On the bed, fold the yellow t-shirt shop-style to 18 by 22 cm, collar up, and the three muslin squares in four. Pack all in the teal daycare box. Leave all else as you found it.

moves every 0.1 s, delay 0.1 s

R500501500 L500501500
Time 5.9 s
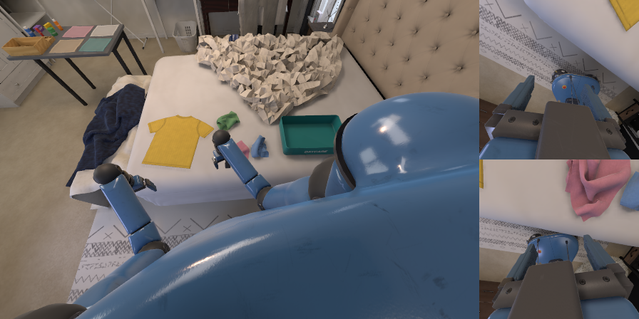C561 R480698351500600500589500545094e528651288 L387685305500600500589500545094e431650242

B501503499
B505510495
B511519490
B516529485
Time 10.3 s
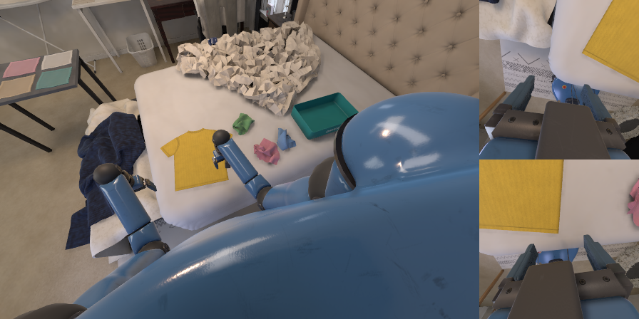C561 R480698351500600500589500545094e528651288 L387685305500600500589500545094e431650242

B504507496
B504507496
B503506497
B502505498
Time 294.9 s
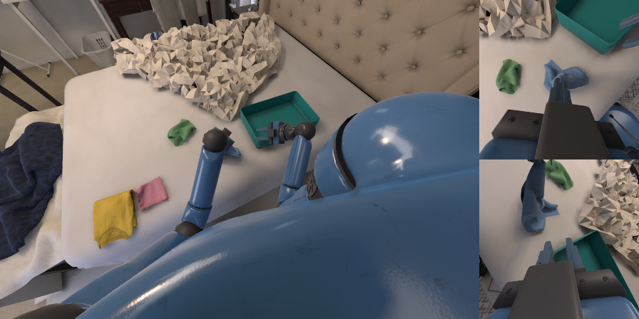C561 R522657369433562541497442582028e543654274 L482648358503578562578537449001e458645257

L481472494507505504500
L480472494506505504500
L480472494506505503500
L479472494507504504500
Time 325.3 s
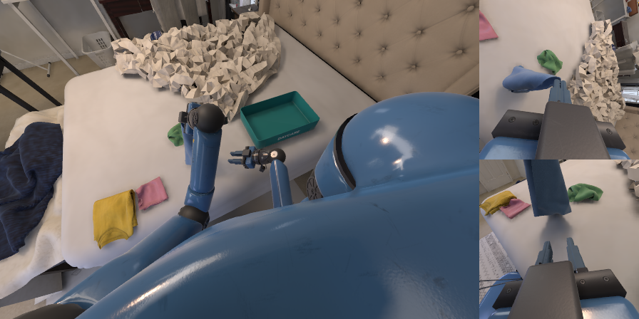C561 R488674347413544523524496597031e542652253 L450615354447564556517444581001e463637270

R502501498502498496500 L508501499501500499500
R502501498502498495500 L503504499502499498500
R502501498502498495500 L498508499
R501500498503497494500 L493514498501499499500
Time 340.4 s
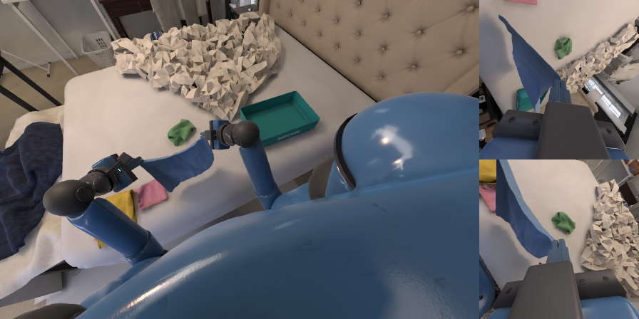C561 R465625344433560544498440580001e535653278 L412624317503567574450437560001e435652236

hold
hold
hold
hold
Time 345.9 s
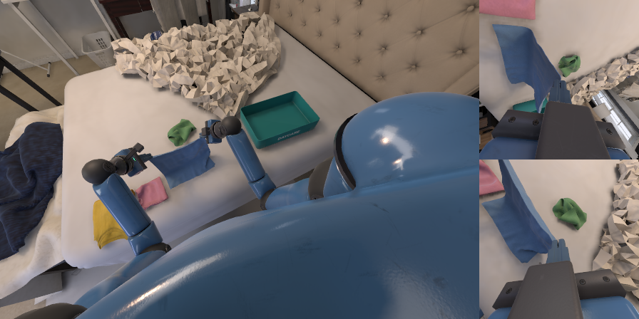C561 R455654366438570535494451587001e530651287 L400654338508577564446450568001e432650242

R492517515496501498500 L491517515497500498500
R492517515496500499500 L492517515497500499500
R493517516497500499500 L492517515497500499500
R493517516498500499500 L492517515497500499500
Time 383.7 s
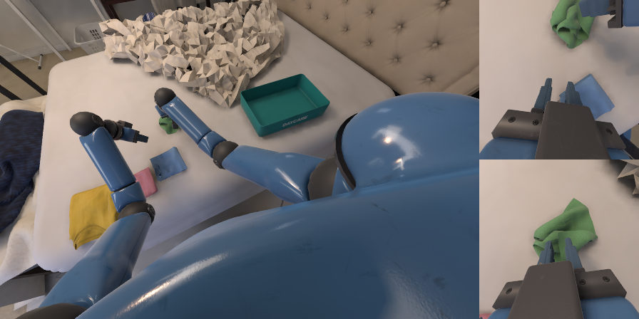C561 R412652399467582547582500557025e489619318 L392647356511590542597500474029e418634270

R499506502501502498500
R498508503501503497503
R498510503501504497500
R497511504501503498500
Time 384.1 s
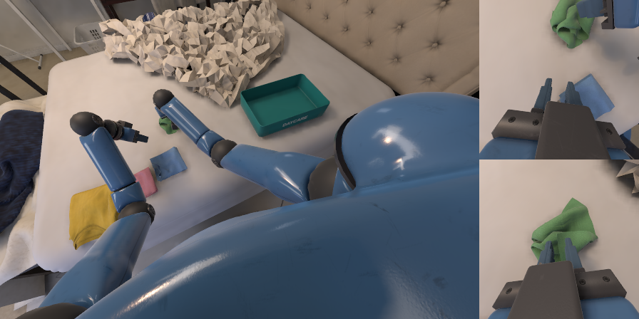C561 R411654400471582548584498555025e487617318 L392647356511590542597500474029e418634270

R498511504501502498500
R499511504
R499511504
R499511504
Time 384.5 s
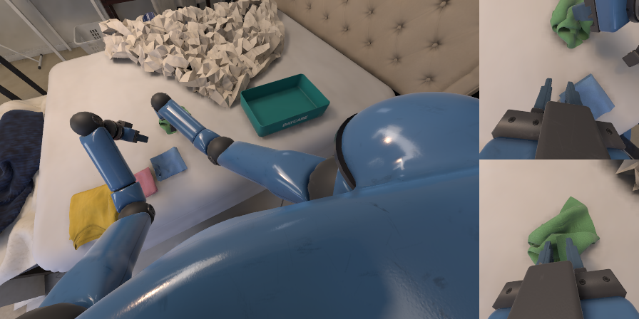C561 R410659401475583550585494552028e485614319 L392647356511590542597500474029e418634270

R499510504
R499509503
R499507502
R499505501
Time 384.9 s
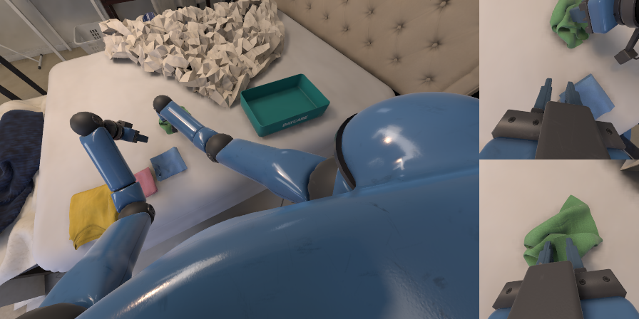C561 R410663403475583550585494552028e485612320 L392647356511590542597500474029e418634270

L500501500
hold
hold
R500502501500501500495
R501501501500501500490
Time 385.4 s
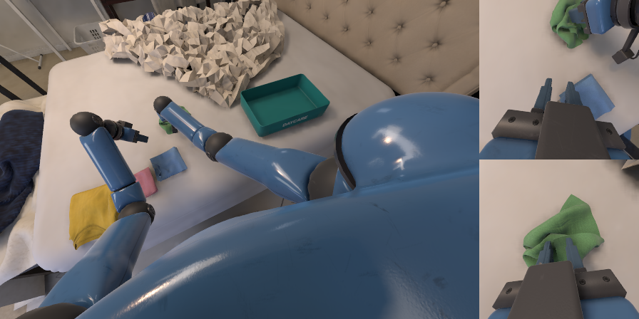C561 R410664403475583551585494552028e484611320 L392647356511590542597500474029e418634270

R501500501500500500490
R501501501
hold
R501501501500500500494
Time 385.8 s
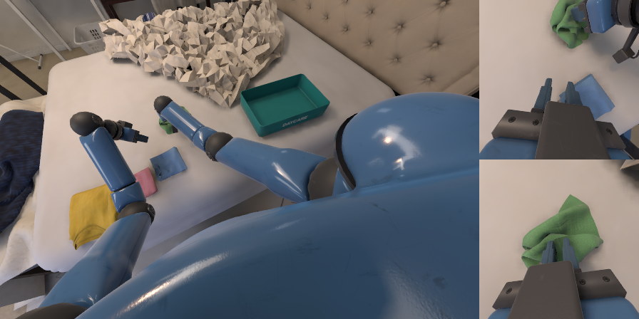C561 R410664404475583551586494551018e484611321 L392647356511590542597500474029e418634270

hold
R501501500
R501501500500500500490
R501501501
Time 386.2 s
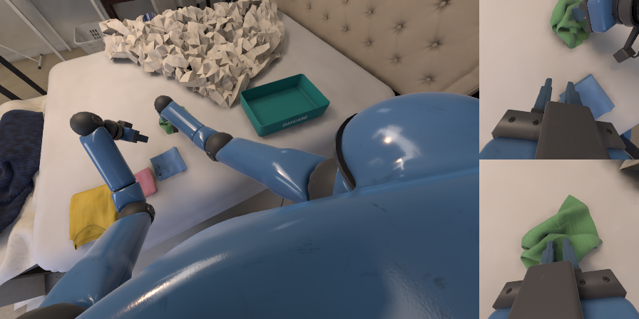C561 R411664404475583551586494551018e485611321 L392647356511590542597500474029e418634270

hold
R501500501
hold
R501501501500500500494
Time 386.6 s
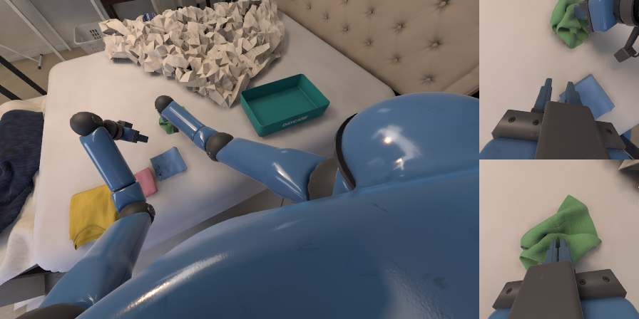C561 R411664404475583551586494551006e485612321 L392647356511590542597500474029e418634270

R501501501
hold
hold
hold
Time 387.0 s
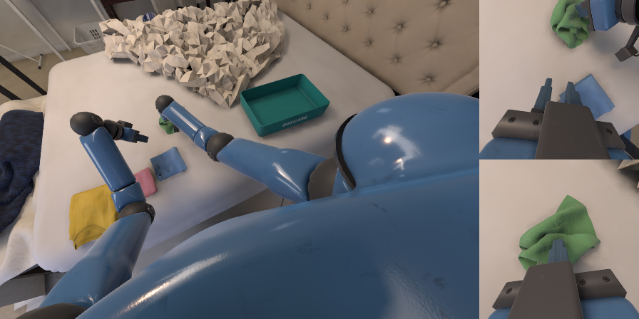C561 R412664404475583551586494551000e485612321 L392647356511590542597500474029e418634270

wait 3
R500498500500500500510
R501496500
R501494498
R500492497501501499518
R498493497502502498500
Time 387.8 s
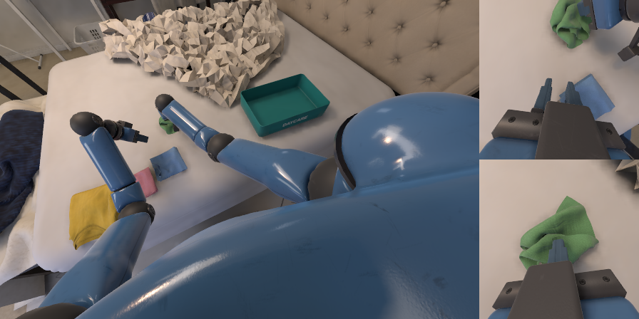C561 R412662404475583551586495551000e486613320 L392647356511590542597500474029e418634270

R497496496503502498518
R495500496504503497500
R494504496505504496500
R494506498
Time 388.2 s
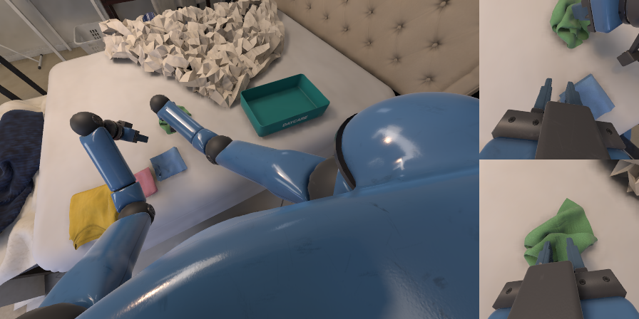C561 R411660402480581555587489548030e484612319 L392647356511590542597500474029e418634270

R497508500
R500509502
R500510502
R500511502
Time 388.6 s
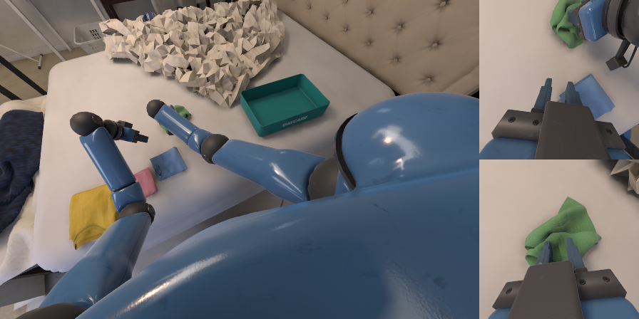C561 R409662402483580558588486546030e481610318 L392647356511590542597500474029e418634270

R501510502
R501508502
R501507501
hold
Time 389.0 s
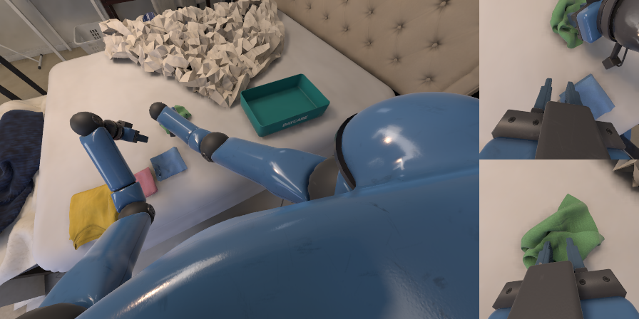C561 R410666403483580558588486546030e481609319 L392647356511590542597500474029e419634270

hold
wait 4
R500501501500500500495
R500501501500500500490
R501501501500500500490
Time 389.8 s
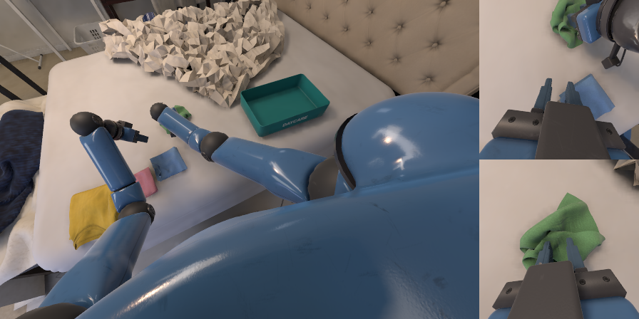C561 R410667403483580558588486546030e481609319 L392647356511590542597500474029e418634270

R501501501
R501501501500500501500
R501500501500500501494
R501500501
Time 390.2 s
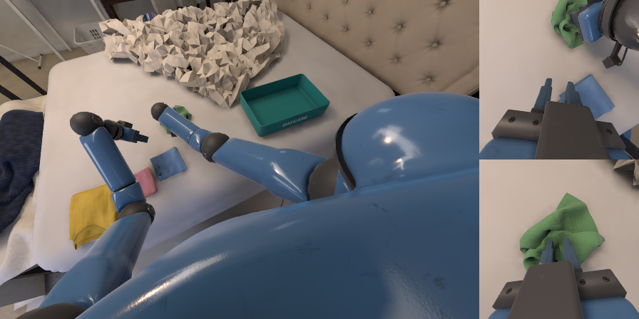C561 R410667403482580557588487546020e482610319 L392647356511590542597500474029e418634270

R501500502500500500491
hold
R500500501500499501494
R501500501
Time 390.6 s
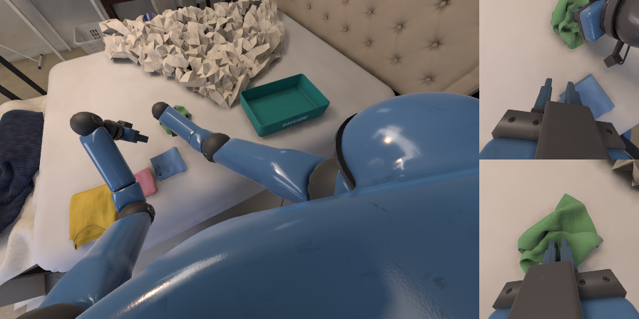C561 R411666404482580557588487546007e482610319 L392647356511590542597500474029e418634270

hold
hold
R501501501500500500493
hold
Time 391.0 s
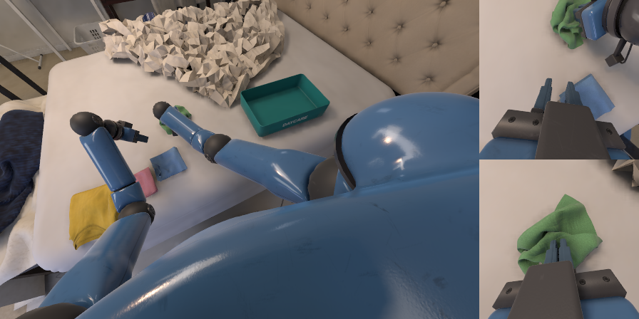C561 R411666404481580557588488547002e483611319 L392647356511590542597500474029e418634270

hold
R500500500
hold
hold
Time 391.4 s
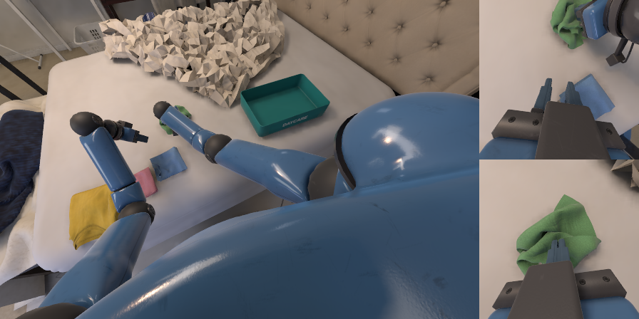C561 R412666404481580557588488547002e483612319 L392647356511590542597500474029e418634270

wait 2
R501498500499500502500
R502494499498501503500
R504489499498503505500
R506485499497504506500
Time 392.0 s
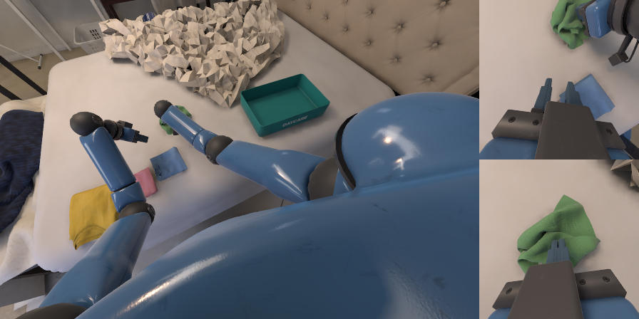C561 R412665404479580556588491546002e485613319 L392647356511590542597500474029e418634270

R508483498497505507500
R509482498496506508500
R510483498496506508500
R511484498497507508500
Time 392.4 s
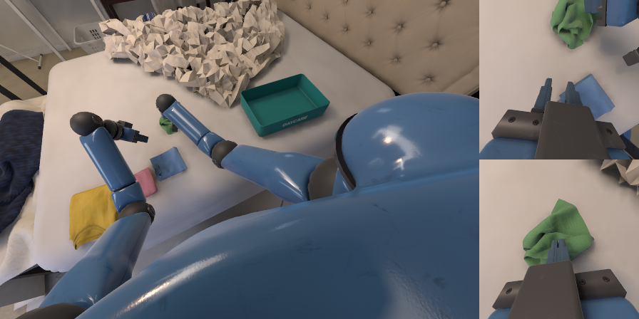C561 R415657403475580554592503539002e489619318 L392647356511590542597500474029e418634270

R513486498497508507500
R514488499497509506500
R516489500497510506500
R518489500496510506500
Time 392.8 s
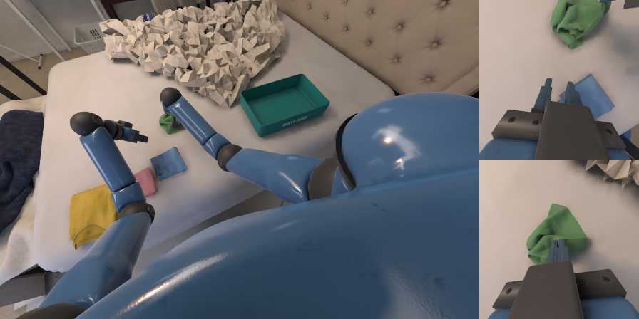C561 R421650402472580553595514528002e493623317 L392647356511590542597500474029e418634270

R519489501496510506500
R520491501496510506500
R521492501496510506500
R522493501496510506500
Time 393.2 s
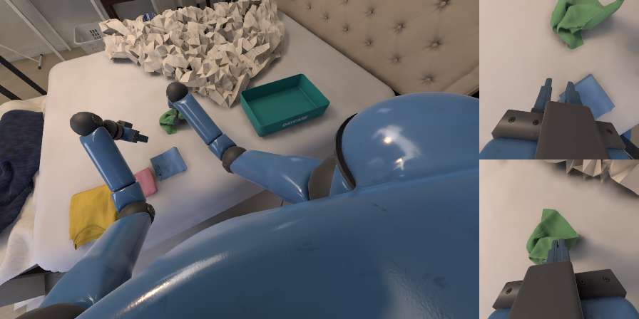C561 R429645402473580553596525512002e497626317 L392647356511590542597500474029e418634270

R520495501496510506500
R519495501496510507500
R518496500496510506500
R517498500496510506500
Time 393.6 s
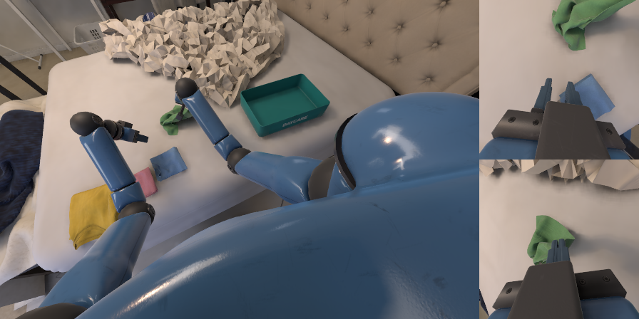C561 R438642403473581552594534496002e501629317 L392647356511590542597500474029e418634270

R517497500496510506500
R517498500496510506500
R517499500496510506500
R517499499496510506500
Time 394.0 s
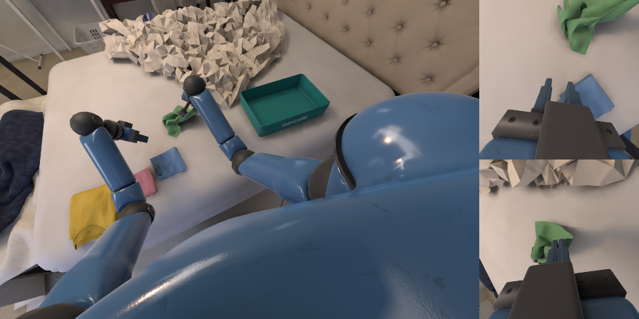C561 R446640403473581552588542480002e505631316 L392647356511590542597500474029e418634270

R515499499496509505500
R512500500497508504500
R509500500498506503500
R506501500499504502500
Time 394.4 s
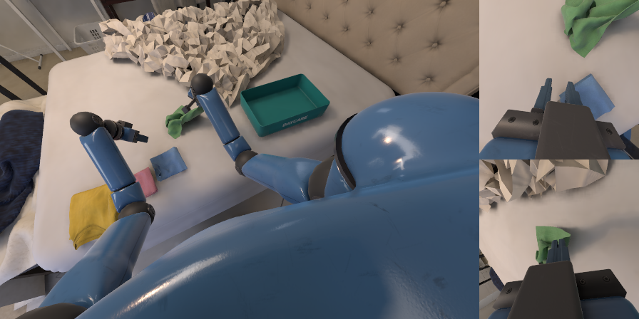C561 R452640403474582551581547466002e508633316 L391647356511590542597500474029e418634270

hold
R500500500500501501500
hold
hold
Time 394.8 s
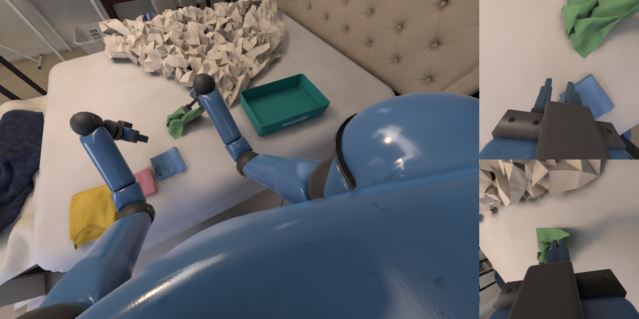C561 R454640403474582551579549462002e509633316 L392647356511590542597500474029e418634270

hold
L501501501500502501500
L503501502500504501500
L505501504499507502500
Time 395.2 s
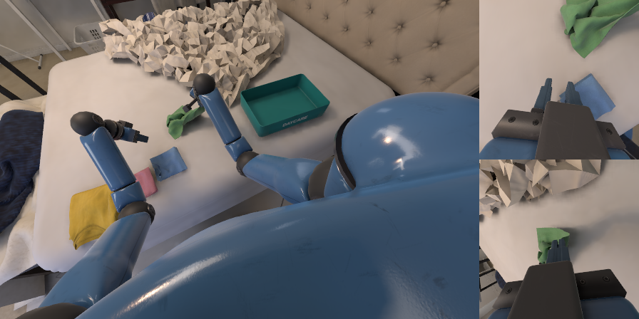C561 R454639403474582551578549462002e509633316 L392647357511590542596501472029e419634270

L506502505498510503500
L507503506498512504500
L508503506498513504500
L509503507498514505500
